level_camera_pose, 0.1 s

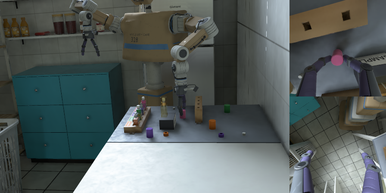R -370 274 2079, 0 100 0, 78 0 -62, 126, tips 0 -74 146, 0 74 147. L 156 542 1591, 0 100 0, -34 0 -94, 25, tips 0 20 145, 0 -22 146. Base. Camera 581, -2 27 96, 100 7 0
R408569770500600500578500438126t500500500i500500500 L539636648500600500466500406025t500500500i500500500 B500500500

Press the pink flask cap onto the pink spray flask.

R407569770500600500578500438126 L537628649500600500466500406011t500486494i500522492
